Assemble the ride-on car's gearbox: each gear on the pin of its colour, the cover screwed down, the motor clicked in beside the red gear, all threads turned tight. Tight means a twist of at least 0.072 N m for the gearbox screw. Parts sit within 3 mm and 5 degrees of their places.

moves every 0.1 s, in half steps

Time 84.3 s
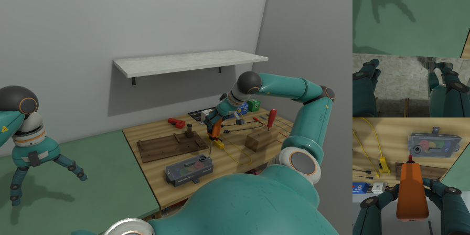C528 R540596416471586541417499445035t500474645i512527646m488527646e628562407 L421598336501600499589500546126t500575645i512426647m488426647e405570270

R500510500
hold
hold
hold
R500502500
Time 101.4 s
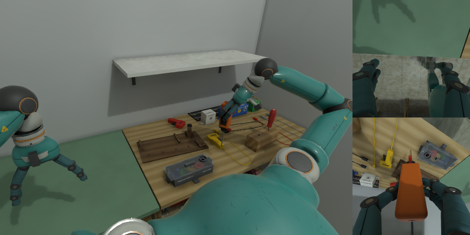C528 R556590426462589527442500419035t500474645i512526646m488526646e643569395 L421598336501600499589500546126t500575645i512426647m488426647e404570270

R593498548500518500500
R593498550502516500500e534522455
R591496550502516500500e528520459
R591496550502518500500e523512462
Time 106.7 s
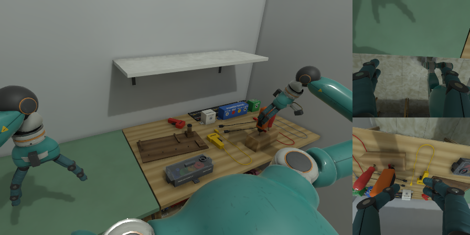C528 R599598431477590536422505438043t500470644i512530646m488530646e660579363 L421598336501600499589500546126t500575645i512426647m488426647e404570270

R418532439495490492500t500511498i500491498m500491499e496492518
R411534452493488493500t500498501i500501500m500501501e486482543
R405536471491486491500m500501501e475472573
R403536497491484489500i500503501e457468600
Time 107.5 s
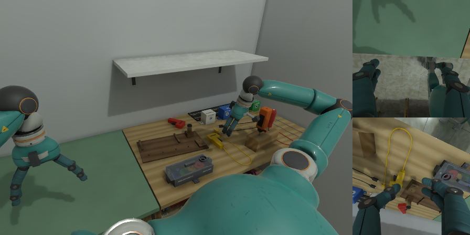C528 R561613432486597521439508421043t500469645i512530646m488529647e642571398 L421598336500600499589500546126t500575645i512426647m488426647e404570270

R427526577491482491500
R429526579493482491500e416506574
R431526581493484491500e410506567
R429524581493484491500e407510559
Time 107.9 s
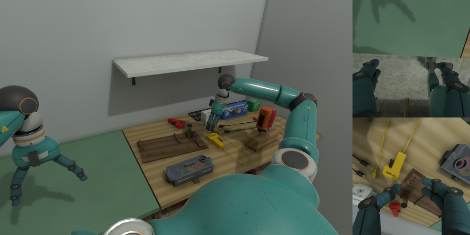C528 R545619449491599512450507414043t500469645i512530646m488529647e622572415 L421598336500600499589500546126t500575645i512426647m488426647e405570270

R429526579491482493500
R429524579491482493500
R431524579491482493500
R433524576491484493500
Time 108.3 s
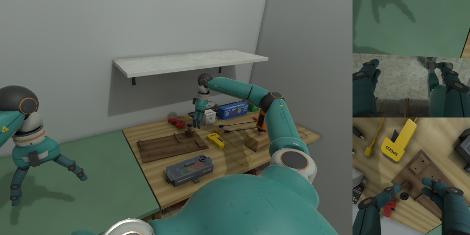C528 R530625466496600504463502407043t500469645i512530647m488529647e599576425 L421598336500600499589500546126t500575645i512426647m488426647e404571270

R438522570493486495500
R451516555495488494500
R467510539498490496500
R484504522
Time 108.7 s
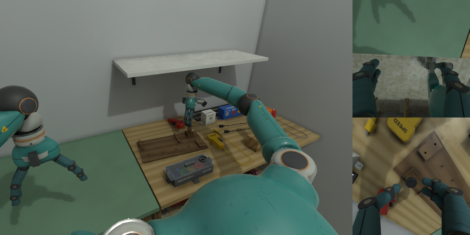C528 R521628476500600499470499405043t500469645i512530647m488529647e577579428 L421598336500600499589500546126t500575645i512426647m488426647e404571270

hold
hold
hold
R502510498
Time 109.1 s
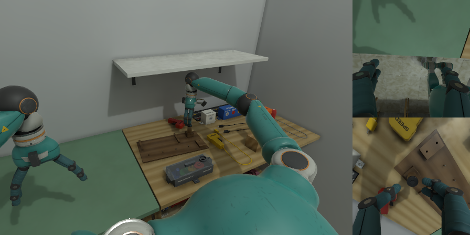C528 R521628477500600500470500404043t500469645i512530647m488529647e575579427 L421598336500600499589500546126t500575645i512426647m488426647e404571270

R504522496
R504532498
R502534500
R500534500
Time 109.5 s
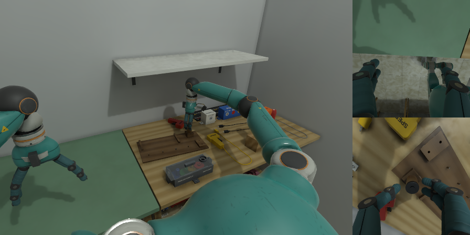C528 R521635476500600500470500404043t500469645i512530646m488529647e578582428 L421598336501600499589500546126t500575645i512426647m488426647e404571270

R500528500
hold
R500504498
hold
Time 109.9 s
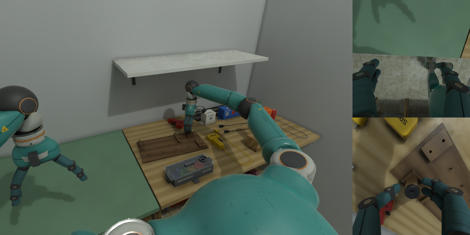C528 R521638476500600500470500404043t500469645i512530646m488529647e578584428 L421598336501600499589500546126t500575645i512426647m488426647e404571270

Rt500505500i500495500m500495500
hold
Ri500495500m500495500
Rt500504500i500495500m500495500
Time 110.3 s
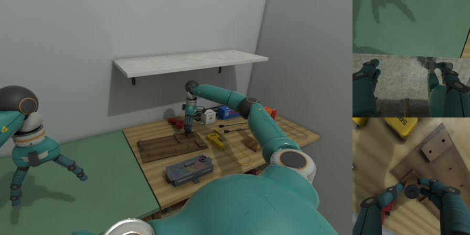C528 R521638476500600500470500404034t500474645i512525646m488525647e578584428 L421598336501600499589500546126t500575645i512426647m488426647e404571270

Rt500504500i500495500m500495500
Rt500504500i500495500m500495500
Rt500504500i500495500m500495500
Rt500504500i500495500m500495500
Rt500504500i500495500m500495500
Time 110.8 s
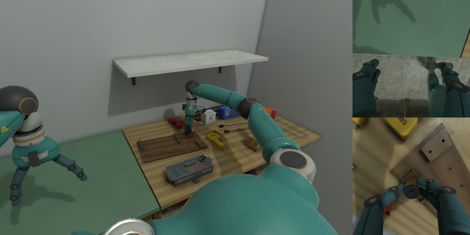C528 R521638476500600500470500404022t500479646i512518647m488518647e578584428 L421598336501600499589500546126t500575645i512426647m488426647e404571270

Rt500500501i500499500m500499500
Rt500513495i500491496m500490496
Rt500526487i500481491m500480491
Rt500535479i500473487m500473486
Rt500533481m500474487
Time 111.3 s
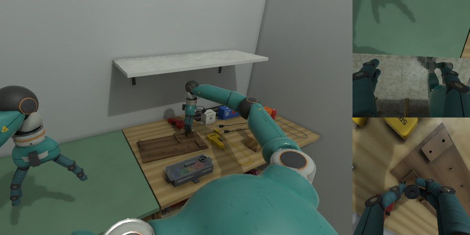C528 R521638476500600500470500404018t500482644i512517646m488516646e578584428 L421598336501600499589500546126t500575645i512426647m488426647e404571270

R500490500m500473487
R500474500i500473487
R500462500
R500460500
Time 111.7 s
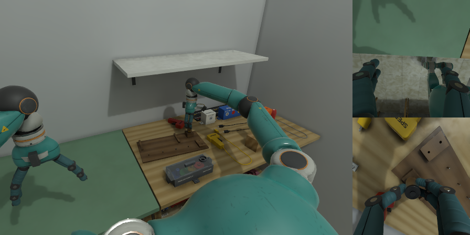C528 R521633476500600500470500405017t500482644i512517646m488516646e578582428 L421598336501600499589500546126t500575645i512426647m488426647e404571270

R500468500
hold
hold
hold
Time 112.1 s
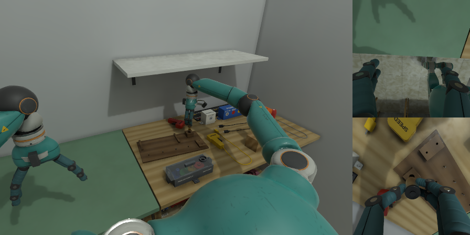C528 R521629476500600500470500405017t500482644i512517646m488516646e577580428 L421598336501600499589500546126t500575645i512426647m488426647e404571270

R502498480
R508498457498498500500
R514496434498496500500e558488497
R517496418498494500500
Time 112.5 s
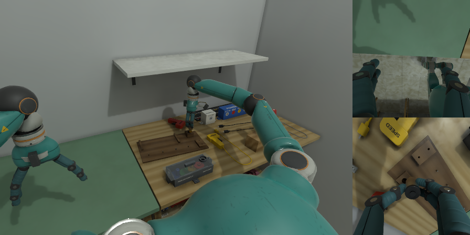C528 R523629468500600499472499404017t500482644i512517646m488516646e585579428 L421598336501600499589500546126t500575645i512426647m488426647e404571270

R517494406498494500500
R517494400498494500500
R519492398498494500500
R519490398496494500500
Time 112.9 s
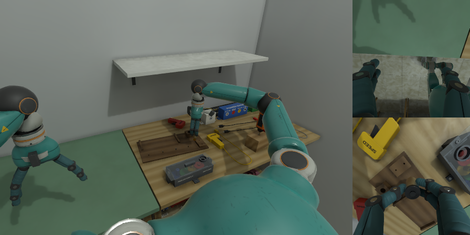C528 R526628447499600499476499403017t500482644i512517646m488516646e598577426 L421598336501600499589500546126t500575645i512426647m488426647e404571270

R519490398496494500500
R519490398e533484487
R517490402498496500500e527482487
R514492412496494500500
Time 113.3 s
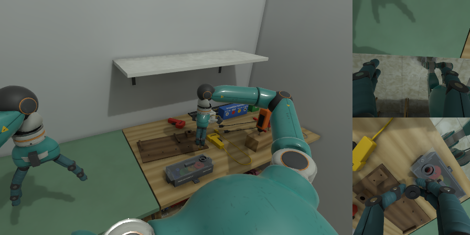C528 R531626425499600498480498402017t500482644i512517646m488516646e605574423 L421598336501600499589500546126t500575645i512426647m488426647e404571270

R510500435
R506504459498498500500
R504504480498498500500
R501502494
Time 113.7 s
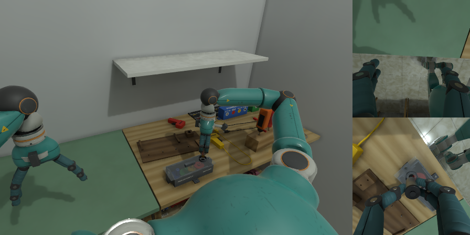C528 R532626414499600496482496402017t500482644i512517646m488516646e607573422 L421598336501600499589500546126t500575645i512426647m488426647e404571270

hold
hold
R500514500
R500530500
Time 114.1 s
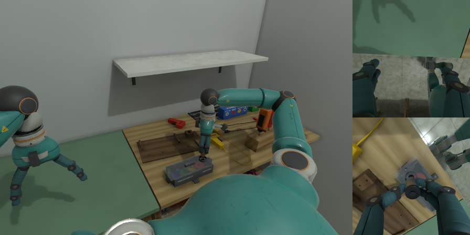C528 R532627414499600496482496402017t500482644i512517646m488516646e607574422 L421598336501600499589500546126t500575645i512426647m488426647e404571270

R500536500500500498500
R498530500
R498518500
R500506500
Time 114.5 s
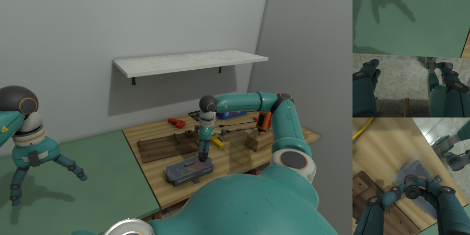C528 R532634414500600496482496402017t500482644i512517646m488516646e607576423 L421598336501600499589500546126t500575645i512426647m488426647e404571270

hold
hold
R500504500
R500510500
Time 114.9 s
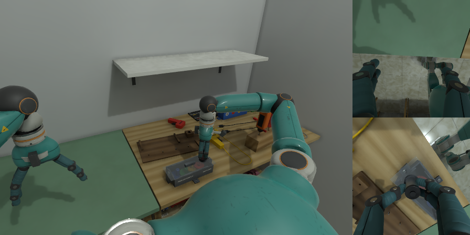C528 R532634414500600496482496402017t500482644i512517646m488516646e607577423 L421598336501600499589500546126t500575645i512426647m488426647e404571270

R500512500
R500518500
R500522500
R500526500
